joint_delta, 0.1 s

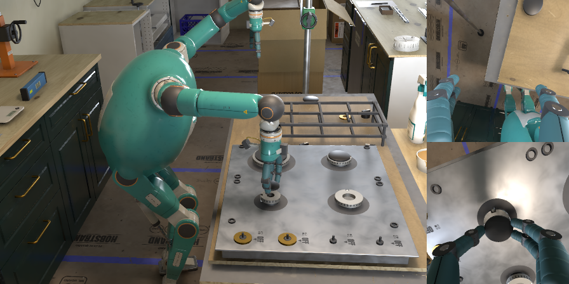R joints 91 118 -73 66 111 -93 -92, 352 -701 118, 0 0 -100, 42 91 0, 42, tips 0 -30 145, 12 29 146, -12 29 146. L joints 121 78 -54 104 -66 115 -29, 446 242 231, 0 1 -100, 0 -100 -1, 126, tips 0 75 145, 12 -74 147, -12 -74 147. Torso joints 386. Base. Camera 147 -1885 868, 4 89 -45, 100 -7 -5

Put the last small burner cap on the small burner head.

R495503489508507515500485t500515496i500487497m500487497 B500500500
